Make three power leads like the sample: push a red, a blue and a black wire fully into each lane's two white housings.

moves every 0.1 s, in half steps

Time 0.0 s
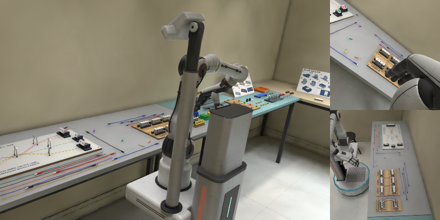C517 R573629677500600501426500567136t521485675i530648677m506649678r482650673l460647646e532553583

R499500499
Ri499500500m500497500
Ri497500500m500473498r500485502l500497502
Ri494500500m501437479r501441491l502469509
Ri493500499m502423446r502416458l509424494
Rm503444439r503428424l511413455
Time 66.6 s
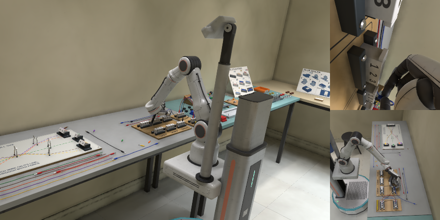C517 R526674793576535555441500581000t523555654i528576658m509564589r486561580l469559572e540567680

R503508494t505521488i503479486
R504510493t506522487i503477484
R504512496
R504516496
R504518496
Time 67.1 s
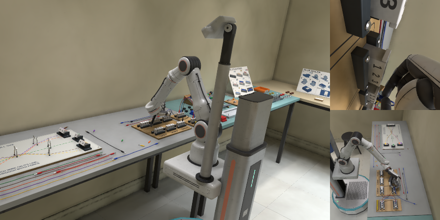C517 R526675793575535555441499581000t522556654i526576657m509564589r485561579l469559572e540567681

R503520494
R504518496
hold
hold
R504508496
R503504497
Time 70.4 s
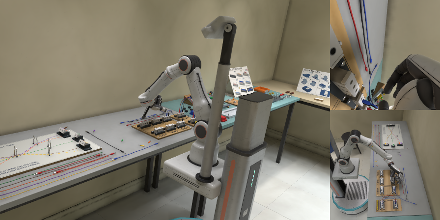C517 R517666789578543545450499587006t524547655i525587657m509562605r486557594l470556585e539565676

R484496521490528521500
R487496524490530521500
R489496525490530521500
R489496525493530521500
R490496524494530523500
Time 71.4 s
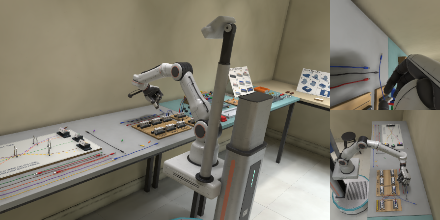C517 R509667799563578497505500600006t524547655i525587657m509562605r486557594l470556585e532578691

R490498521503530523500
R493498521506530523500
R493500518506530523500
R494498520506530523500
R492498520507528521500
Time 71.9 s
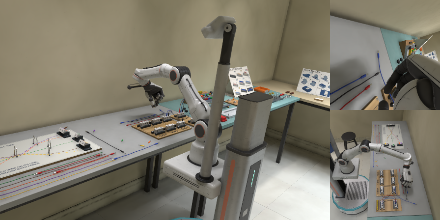C517 R505668804542589485533500594006t524547655i525587657m509562605r486557594l470556585e531585698

R492498520509528520500
R493500518510530521500
R494500517513530521500
R493498516514530520500
R492500514513530518500
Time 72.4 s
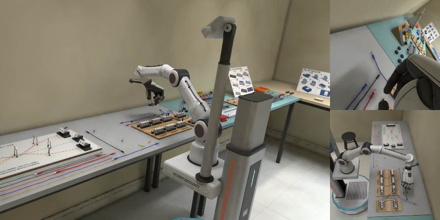C517 R502668810520597487558499581006t524547655i525587657m509562605r486557594l470556585e530590703

R492502514513528518500
R492500514514530517500
R492500514516530518500
R492500514517530517500
R492500514517530514500
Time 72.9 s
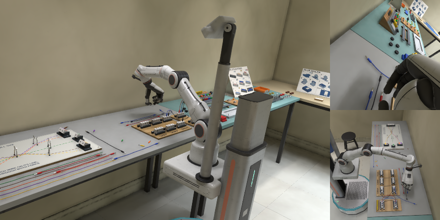C517 R498669814502600498579500561006t524547655i525587657m509562605r486557594l470556585e530593705

R490500513518528513500
R489502511518528513500
R487502513518528510500
R489502511516522507500
R492502509510514504500
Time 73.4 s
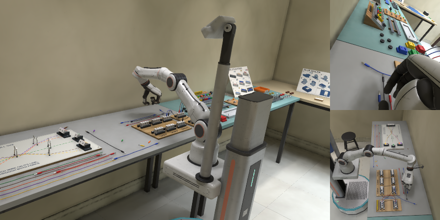C517 R494670819494599514591500541006t524547655i525587657m509562605r486557594l470556585e528597706

R496498507506506503500
hold
hold
hold
B500496500
B500485500
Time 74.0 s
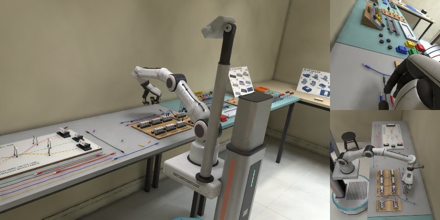C517 R494670821493599516592500539006t524547655i525587657m509562605r486557594l470556585e528598707

B500469500
B500455500
B500447499
B500445499
B500449499
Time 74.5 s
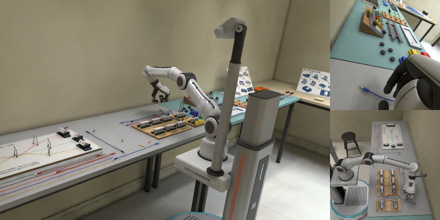C517 R512670840493599516592500539006t524547655i525587657m509562605r486557594l470556585e544598725

B500461500
B500474500
hold
hold
R499498496 B500500500
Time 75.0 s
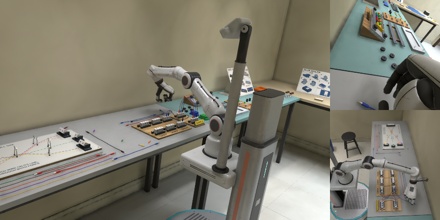C517 R518670846493599515592500539006t524547655i525587657m509562605r486557594l470556585e552598733

R501510499
R504524501
R500542500
R499552499
R499546499
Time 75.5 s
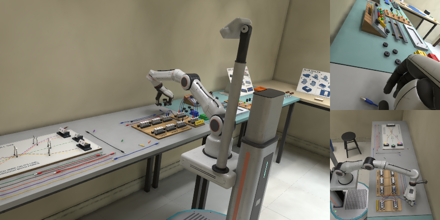C517 R518680847493599515592500539006t524547655i525587657m509562605r486557594l470556585e551601735

R500528497
R500512497
hold
hold
hold
R499508504
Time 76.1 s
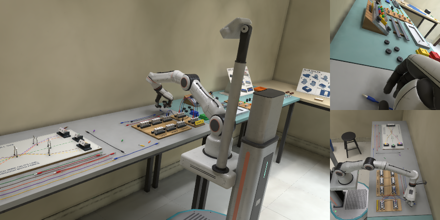C517 R518683847493599516592500539006t524547655i525587657m509562605r486557594l470556585e551602735

R496520513
R496532518
R496534518503498500500
R497526511
R499516504501500501500
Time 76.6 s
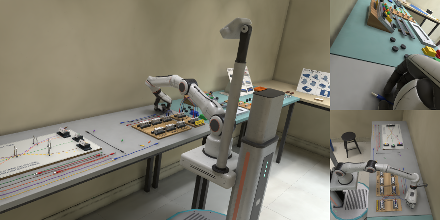C517 R517691851493598516592500540006t524547654i525587657m509562605r486557594l470556585e549610738

hold
hold
Rt500502500i500497500
R500500500t500504500i500495500
hold
Rt500503500i500495500
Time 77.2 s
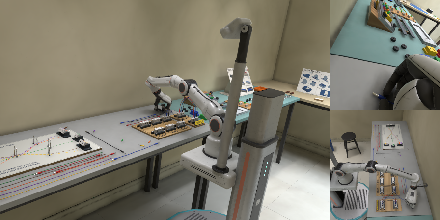C517 R517691852493598516592500540001t524550654i525583657m509562605r486557594l470556585e549611739

R501500499t500503500i500495500
Ri501495500
Rt500503500i501495500
Rt500503500i500495500
Rt500503500i500496500
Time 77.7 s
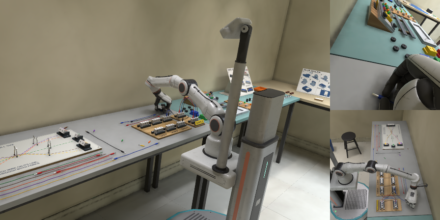C517 R517691852493598516592500540000t524553654i526577657m509562605r486557594l470556585e549611739

Rt500501499i500498498l500500499
Rt501502498i501497497m500500498r500501497l500500498
Rt501504499i501496498m500500496r500501496l500500497
Rl501501497
Rm500500497r500500497l501501497
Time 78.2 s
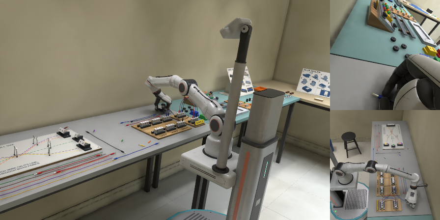C517 R517691852493598516592500540000t525554654i527576657m509562601r486558590l470556581e549611739

hold
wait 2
R501494499
R501484499
R501470499
R501462499t500504498i500495498m500500498r500501499l500500499
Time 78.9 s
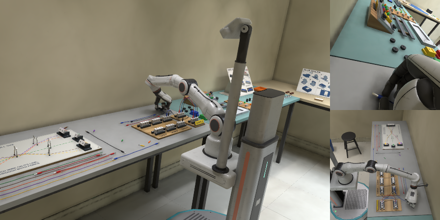C517 R517688852493598516592500540000t525554655i527576657m509562600r486558589l470557580e549610738

R501474499t500505497m500501497r500501497l500500498
R501490499t500506497i501494497m500500496r500501496l500501497
Ri502493497m500500496r500501496l501501497
Ri501494497m500500496r500501496l501501497
R500496497m500500496r499501496l500501497
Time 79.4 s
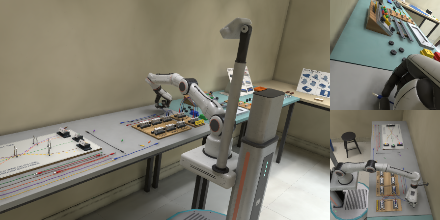C517 R517685852493598516592500540000t524554655i527576657m509562595r486559584l470558576e549609738

R503486492499498499500m500500496l500501497
R503474483497494497500t501506497m500501496r499501497
R504460476492488494500
R503450469487480490500i501493496m500502498r500502498l500501499
R504444467483474489500t501508496
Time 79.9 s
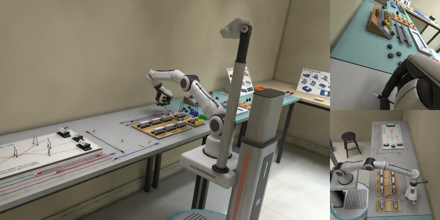C517 R517678847496599510588499548000t524554655i526576657m509564589r486560580l469559573e551602735

R503444466482472487500t502509495i502491495
R503446466480470486500t502511495i502490494
R503450466480470486500t502512494i503489493
R504456462482470484500t501513493i502488492
R504466453483472483500
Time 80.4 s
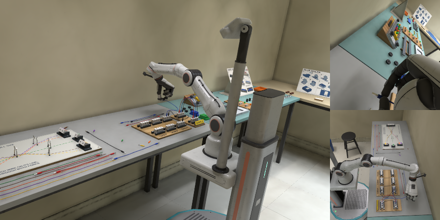C517 R519664837509599493571499571000t525555655i527576657m509564589r486561579l469560572e553592730

R504476445484472482500i502488493
R506480443486470480500
R506484441486470480500t501511494
R507486439487472482500t501513494
R506486438489470480500
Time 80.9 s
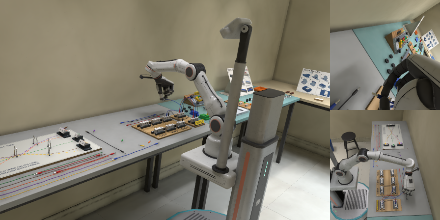C517 R521659821529595486548499588000t525555655i529575657m509564589r486561579l469560572e555581720

R506484438490470479500t501511495i499489494
R504484436491472477500t502512494i500488493
R506484435491472477500t501508495i500492495
R506486435493470476500t502507496i502493496
R506486435493470476500i501494496
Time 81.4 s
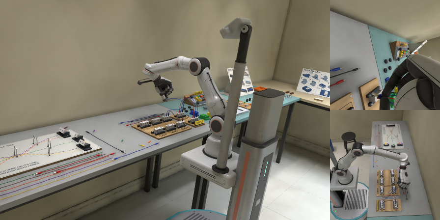C517 R523655804552585491521498598000t524555655i527575657m509564589r486561579l469560572e558570707

R506486435494470477500t501506497i501494497
R506486435497472477500t501507497
R507488434499472476500t501506497
R507488434500470475500t501507497
R508486432501470476500t501508496i501492496
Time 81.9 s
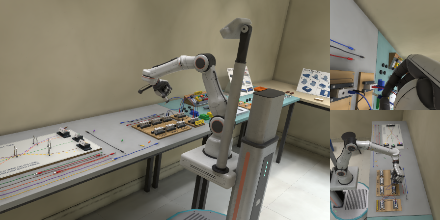C517 R525651788570571507492498600000t524554655i527576657m509564589r486561579l469560572e563562694

R510488434501472476500t501509495i501491495
R511490435501472476500t502511494i502490494
R515492439503472477500t502512494i502489494
R527500450506472477500t502513493i503488492
R540510463507472479500
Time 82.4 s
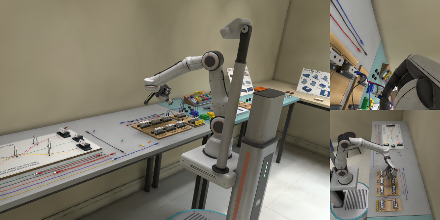C517 R529648773578554531464499593000t524555655i527576657m509564589r486561579l469560572e572557682

R551520477507472479500i502488493
R558524487508472480500t501511494i500489494
R565530491508476483500t501510495i500491495
R565534494507482487500t501506497i501494497l500500499
R557542497504490493500
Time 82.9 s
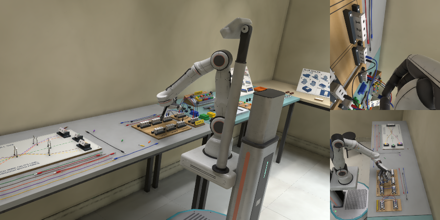C517 R544655770576537553443499582000t524555655i526576657m509564589r486561579l468560572e581554676

R541548501500496497500l501500500
R524550504
R511550506
R504540504
R503524503500500500500
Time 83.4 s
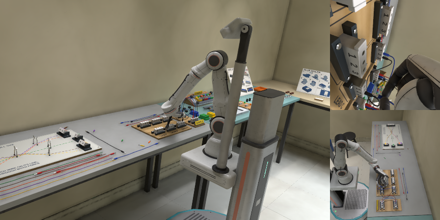C517 R550667771576535555441500581000t524554655i526576657m509564589r486561579l469560572e575556681

R503510500
hold
hold
hold
R501500501
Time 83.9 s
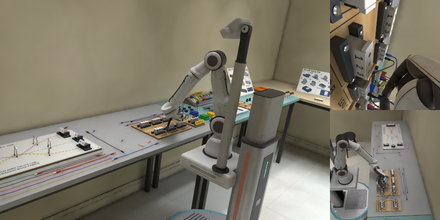C517 R550669771576536555441500581000t524554655i526576657m509564589r486561579l469560572e574556681

hold
hold
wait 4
R500506500
R500512500
R501512501
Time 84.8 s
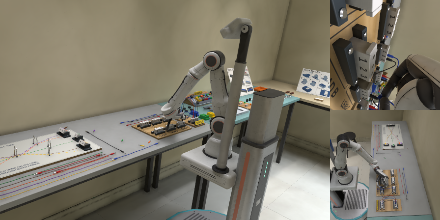C517 R550671771576536555441500581000t524554655i526576657m509564589r486561579l469560572e572557682

R503508500
R503506500
R501506499
hold
hold
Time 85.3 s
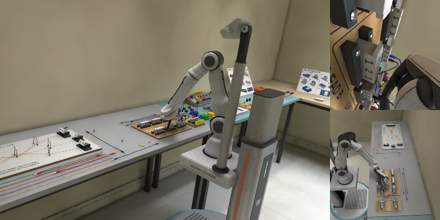C517 R550672771576536555441500581000t524554655i526576657m509564589r486561579l469560572e571557683

hold
hold
R501500501
hold
R501500501
hold
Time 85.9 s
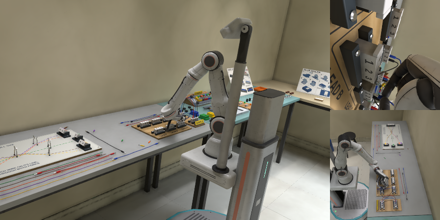C517 R550672771576536555441500581000t524554655i526576657m509564589r486561579l469560572e571557683

hold
R500504497t502509495i502491495m500499501r500500501l501499501
R497506494t502511494i502489494
R497510494t502513494i502488493
R500514494t503515492i503486491r500500499
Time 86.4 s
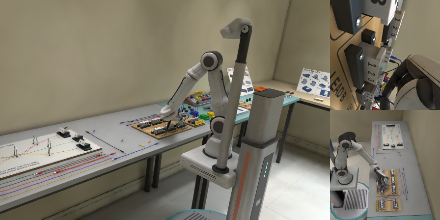C517 R550674771576536555441500581000t524555655i526576657m509563590r486561580l469559573e569558684

Rt503517491i503484490m500501500l500500499
R501506499t504519489i504481488
R503508497t504521488i504479486
R503510494t505523486i504477484
R503512497
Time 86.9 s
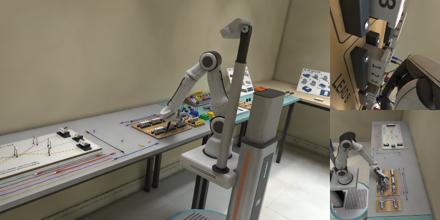C517 R550675770576536555441499581000t523555655i526576657m509564589r486561579l469559572e568558684

R503516497i505477484
R503516497
R503514497
hold
R504514499
hold
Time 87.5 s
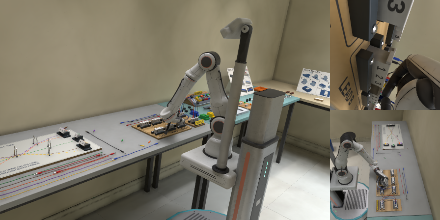C517 R549676770575536555441499581000t521556654i526576657m509564589r486561579l469559572e566559685

hold
R504508499
R503504500
R503500500
R501498501
hold
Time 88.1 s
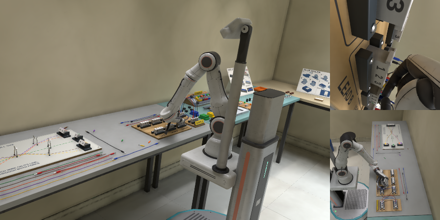C517 R549676770576536555441500581000t522555654i526576657m509564589r486561579l469559572e567559685

hold
R501498499t504516491i503483489m500500499
Rt501506497i501494497m500500499
Rt500499500i499500500m500500501
Rt499498500i499501500m500500501
R501500499t500498500i500502500
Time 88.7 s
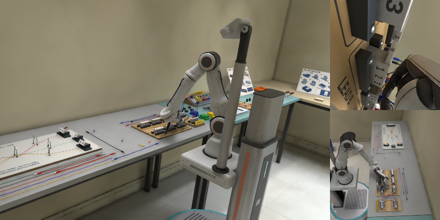C517 R549676770576535555441500581000t522554654i526577658m509564590r486561579l469559572e567559685

Rt500497500i500503500
Rt500494500i499508499m500499502r500499502l500499502
Rt501493500i498510499m500499507
Rt502496500i499507499m500497511r500497509l500499506
Rm500498511r500498506l502496506
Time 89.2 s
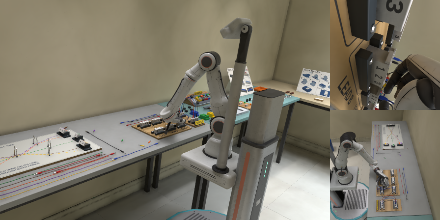C517 R549676770576536555441500581006t524547655i525587657m509562599r486558585l468558576e567559685

Rt501500500m500500503l502498508
R499498499i500499500m499500503r500500503
R496496496m499500503l500501504
R489490492m500500503r500500503l500500503
R483484486m500501503r500500503
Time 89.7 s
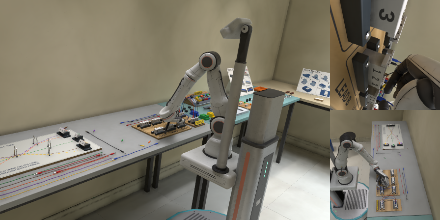C517 R547675769576536555441500581006t524547655i525587657m509561604r486558590l469556584e567559684

R476472482r500500503
R469464480499500501500r500500503
R459464482496498507500r500499502
R449472486490498513500
R439484490483496520500
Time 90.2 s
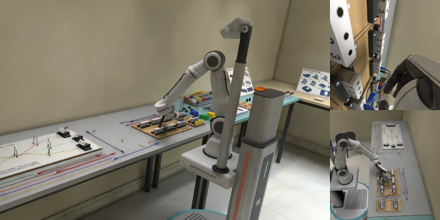C517 R536667764572543554440500580006t524547655i525587657m509562605r486557594l470555585e572556679

R432496494477494525500
R428500496476494530500
R428500496475494531500
R428500496475494531500
R428502499475494531500
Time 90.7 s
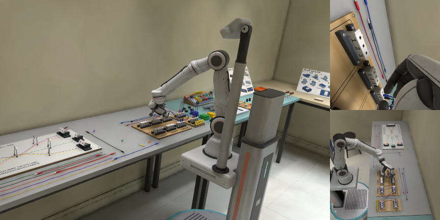C517 R515669762555571545435501576006t524547655i525587657m509562605r486557594l470555585e577555677

R429504497476494530500
R429504497476492530500
R431502499475492531500
R431502499473494530500
R431504499473494530500
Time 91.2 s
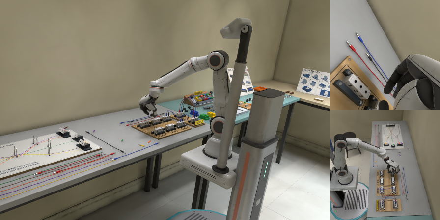C517 R494671761532590529431502572006t524547655i525587657m509562605r486557594l470555585e577555680

R429506500473494530500
R431506502473494530500
R431506502475494528500
R436506502475494526500
R445506502477494523500
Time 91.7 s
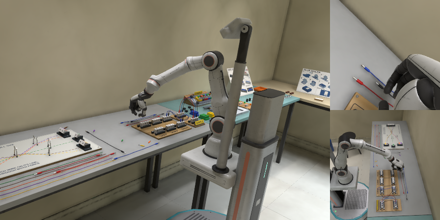C517 R474673760509599507426502567006t524547655i525587657m509562605r486557594l470555585e571558686

R452508503479496521500
R458514503476498518500
R465520504473498513500
R479530504473498507500
R490538504473498501500
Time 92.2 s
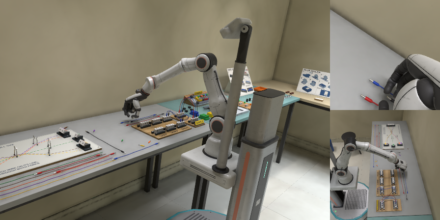C517 R463679760499599485424509564006t524547655i525587657m509562605r486557594l470555585e564562694

R499534501482498499500
R501524501490500499500
R504510499
hold
R503498500
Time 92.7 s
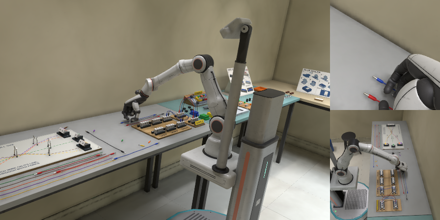C517 R463683760500598478424514563006t524547655i525587657m509562605r486557594l470555585e560565699

hold
R501500499
R497508494
R493518490499498501500
R490530484
R490534484
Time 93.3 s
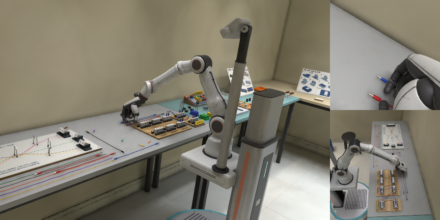C517 R461688757500597477423514562006t524547655i525587657m509562605r486557594l470555585e558567700

R493526487
R497514494
hold
hold
Rt500502500i500497500
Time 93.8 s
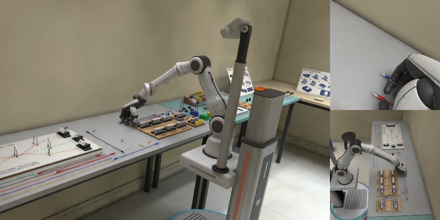C517 R460691756499597477423514562006t524547654i525586656m509562605r486557594l470555585e557568700

Rt500504500i500495500
R503502497
R503502497t500503501i500496501
Rt500503501i500496501
Ri500495500
